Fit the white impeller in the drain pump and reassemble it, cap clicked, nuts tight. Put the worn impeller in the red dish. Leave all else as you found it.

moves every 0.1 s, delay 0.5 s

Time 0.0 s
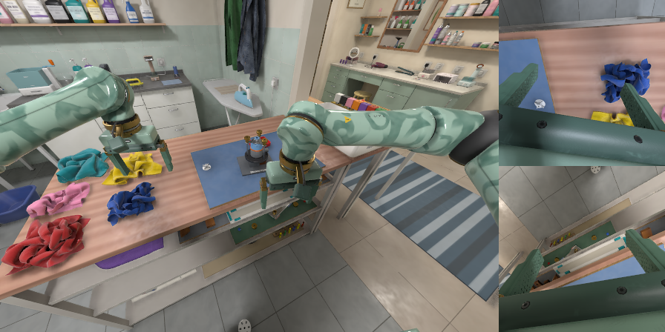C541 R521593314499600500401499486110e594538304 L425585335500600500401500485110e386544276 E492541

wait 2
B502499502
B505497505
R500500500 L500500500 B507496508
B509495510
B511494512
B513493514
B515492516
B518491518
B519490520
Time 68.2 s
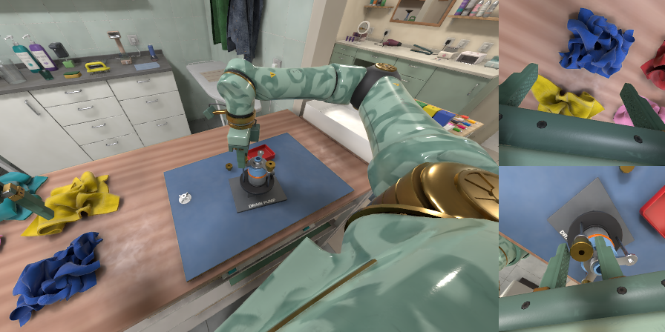C546 R493589336500600499524501597035e565538340 L382584279500600500423500436110e377531207 E460546

R500500499500555500500e500505501
R501499499501555500500
R500499500501555500500
R500499500500555500500
R501500499500552500465
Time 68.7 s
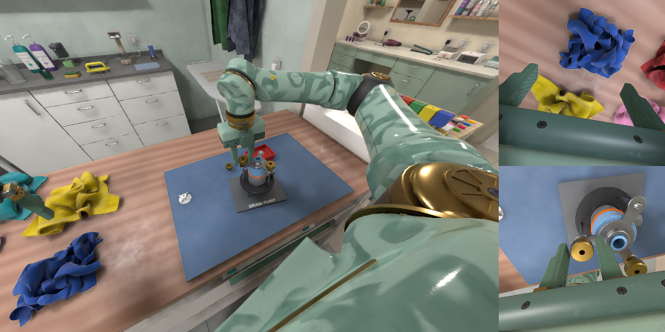C546 R493589336500600499596500529035e565542340 L382584279500600500423500436110e377531207 E460546

R501501499500532500500
R500501500500508500500
R500501500500479500500
R500501500500456500500
R500501500500445500500
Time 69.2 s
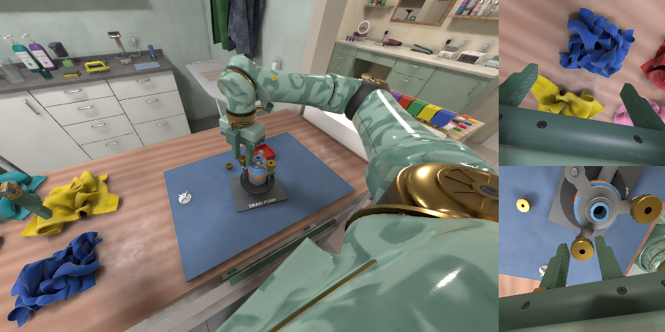C546 R493588335500600500574500433030e565545340 L382583278500600500423500436110e377531207 E460546

R500501500500444500500
R500501500500443500500
R500501500500443500500
R500501500500444499500
R500501500500444499500
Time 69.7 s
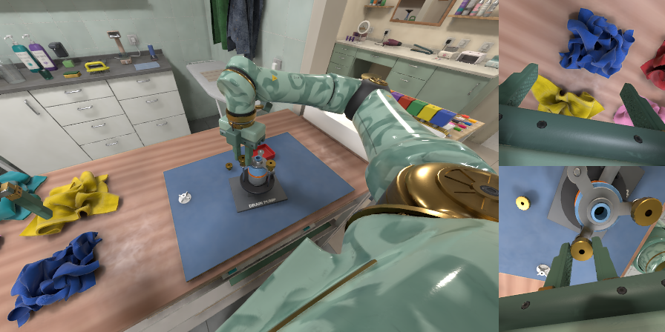C546 R493588335500600500588500452027e564545340 L382583278500600500423500436110e377531207 E460546

R500501500500444499500
R500501500500444499500
R500501500500444499500
R500501500500444499500
R500501500500444499500
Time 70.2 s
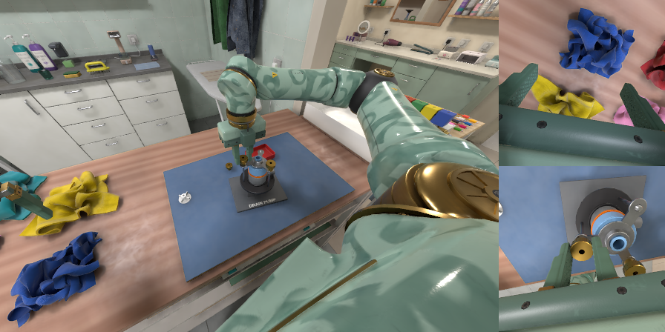C546 R493588335499600500586501552027e565541340 L382583278500600500423500436110e377531207 E460546

R500501500500443499500
R500500500500444500500
R500500500500444500500
R500500500500444500500
R500500500500445500500
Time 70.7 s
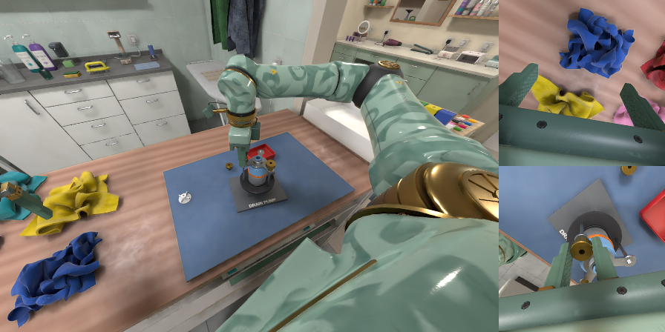C546 R493588335499600500499500600027e566537340 L382583278500600500423500436110e377531207 E460546

R500500500500445500500
R500500500500445500500
R500500500500444500500e500490499
R500500500500448500500
R500500500500468500500
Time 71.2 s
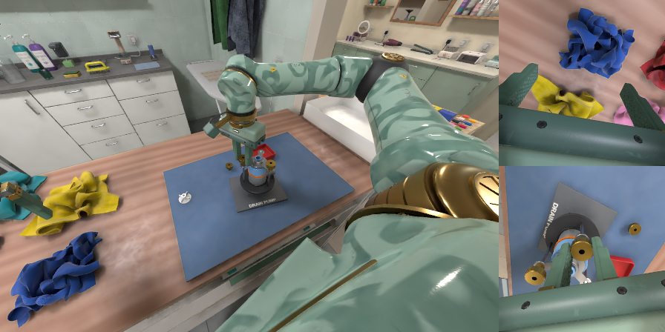C546 R493588335500600499413500549027e566534339 L382583278500600500423500436110e377531207 E460546

hold
R500500500500498500500
hold
hold
R500501500500500500510
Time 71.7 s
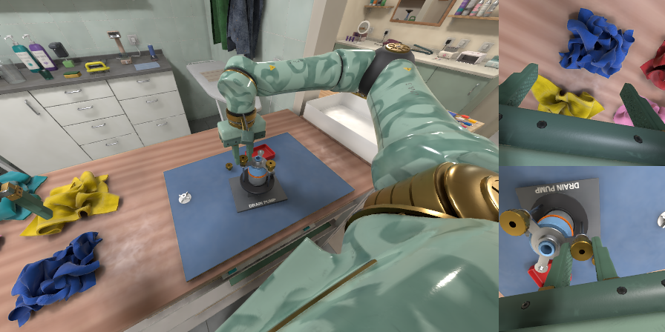C546 R493588336500600500410500456027e565530339 L382583278500600500423500436110e377531207 E460546

R500501500500504500508
R500501500500523500500
R500500499500544500500
R501500499501554500500
R501500499501555500500
R500499500500555500500
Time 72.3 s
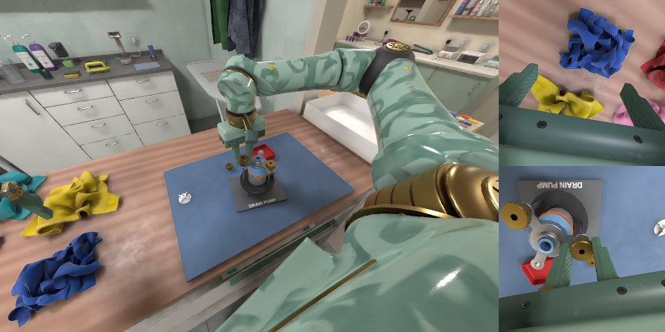C546 R493588336500600500412500452027e565529339 L382583278500600500423500436110e377531207 E460546

R500499500500555500500
R500499500500555500500
R500499499500555501500
R501500499501556501500
R501500500501555500500
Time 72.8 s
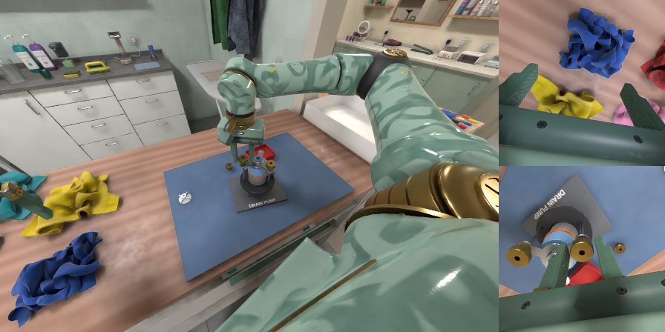C546 R493589335500600500403500525035e565532339 L382583278500600500423500436110e377531207 E460546

R500499500500555500500
R500500499500556500500
R500500499500556500500
R500499500500555500500e500502500
R500499500500555500500
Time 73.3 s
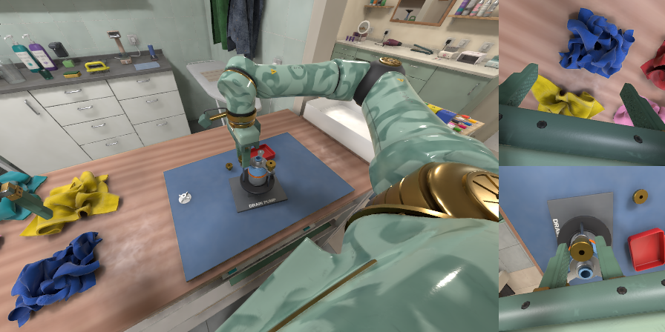C546 R493589335500600500472500596035e566536339 L382583278500600500423500436110e377531207 E460546

R501499499501555500500
R501500499501555500500
R500500500500555500500
R500500500500556500500
R500499499500556500500
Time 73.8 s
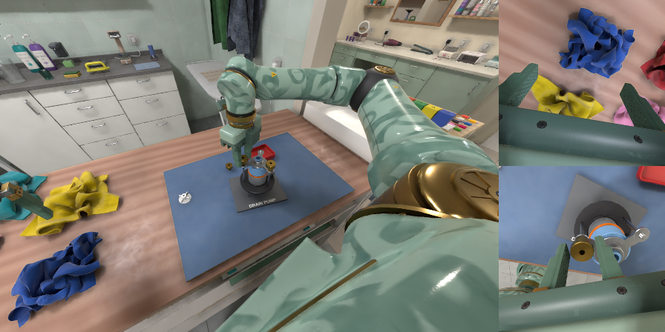C546 R493589335500600500569500573035e565539340 L382583278500600500423500436110e377531207 E460546

R500499499500555500500
R500500500500551500465
R501501500500532500500
R501501499500508500500
R500501500500479500500
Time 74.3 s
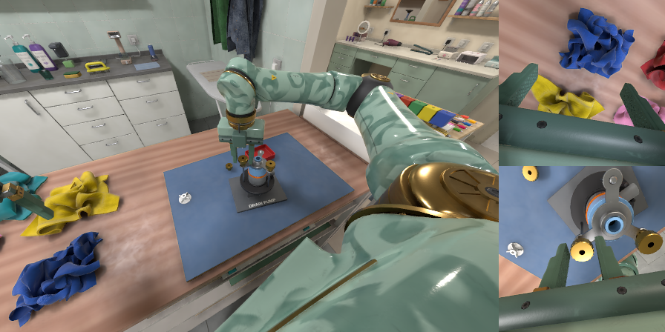C546 R493589336500600500597500477035e565544340 L382583279500600500423500436110e377531207 E460546

R500500500500456500500
R500500500500445500500
R500500500500443500500
R500500500500444500500
R500500500500445500500
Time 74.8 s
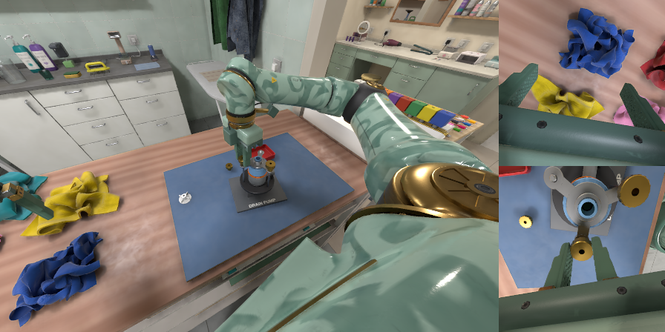C546 R493589336500600499561500421026e564547340 L382583279500600500423500436110e377531207 E460546

R500500500500445500500
R500500500500445500500
R500500500500444500500
R500500500500444500500
R500500500500445500500
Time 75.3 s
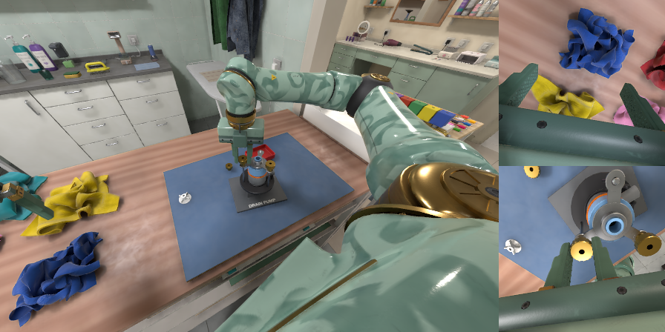C546 R493589336500600500600500503026e565543340 L382583279500600500423500436110e377531207 E460546

R500500500500445500500
R500500500500444500500
R500500500500445500500
R500500500500445499500
R500500499500445499500
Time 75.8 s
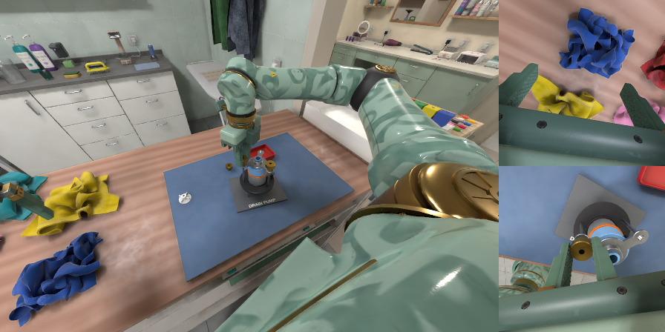C546 R493589336500600500548500588026e565539340 L382583279500600500423500436110e377531207 E460546

R500500499500445500500
R500500499500444500500
R500500499500445499500
R500500499500445499500
R500500499500444500500
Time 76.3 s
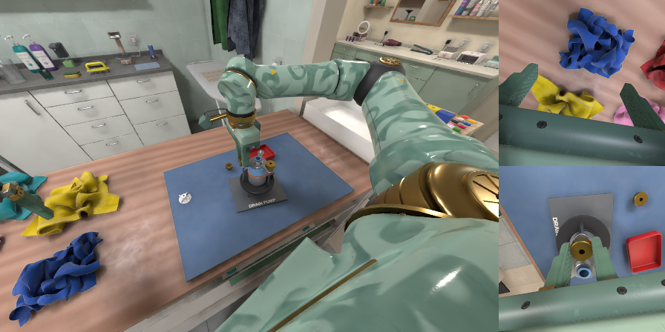C546 R493589336500600500449500586026e566535340 L382583279500600500423500436110e377531207 E460546

R500500499500448500510
R500500499500468499509
R500501500500492500500
R501500500500521500500
R501500500500544500500
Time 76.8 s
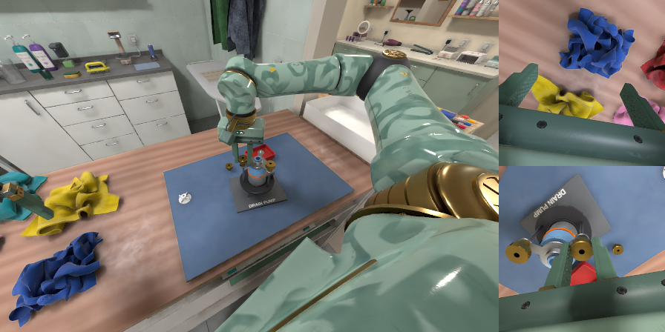C546 R493589336499600500400499500026e566532339 L382583279500600500423500436110e377531207 E460546

R500499500501554500500e500503501
R500499499501555500500
R500499499500555500500
R500499500500556501500
R501500500500556500500
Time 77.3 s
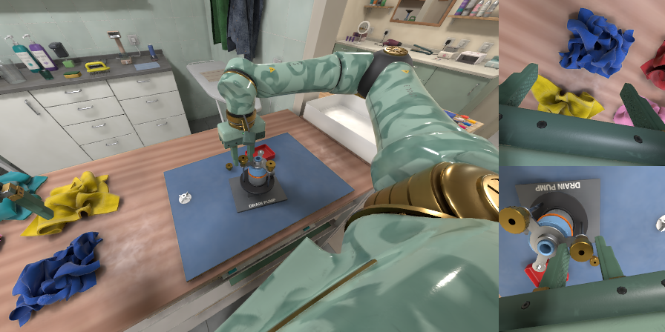C546 R493589336500600500407500464035e566531339 L382583279500600500423500436110e377531207 E460546

R501500500500555500500
R500500499500555500500
R500499499500555500500
R500499500501556500500
R500500500501555500500
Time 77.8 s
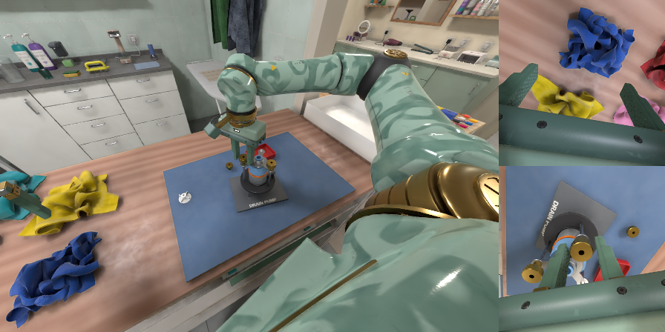C546 R493587335500600500421500562035e566533339 L382582278500600500423500436110e377530207 E460546

R500500499500555500500e500504500
R501499499500555501500
R501499500501555500500
R501500500500555500500
R499500500500555500500
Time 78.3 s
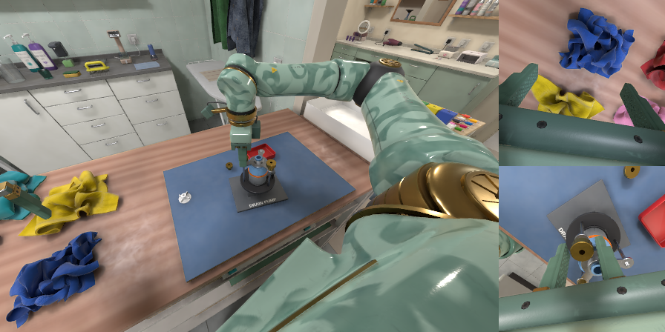C546 R493587335500600500514500599035e565536340 L382582278500600500423500436110e377530207 E460546

R500500499500555500500
R500499499500556500500
R501499499500555500500
R500500500501555500500
R500500500501552500500
